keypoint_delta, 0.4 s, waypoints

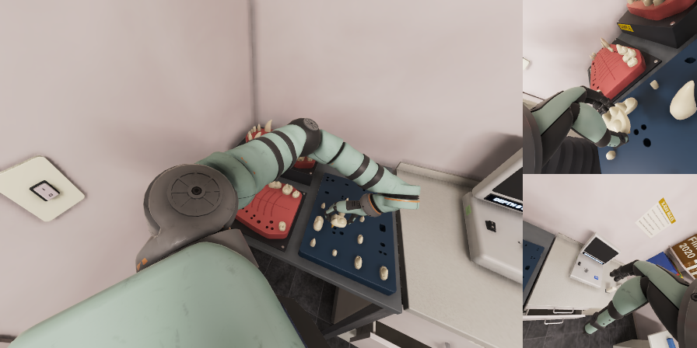R 461 -15 -3, 0 100 0, 85 0 52, 81, tips 13 -10 103, 18 89 104, 3 90 105. L 257 530 334, 1 100 0, 95 -1 -30, 45, tips 13 -10 105, 20 -67 105, 5 -67 105. Base. Head 58 44. Camera 609, 0 69 72, 100 0 0

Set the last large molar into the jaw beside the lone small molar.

R499500501501500501501499501 L436484508485501526510499472t501486498i499508499m500506499 B500500500
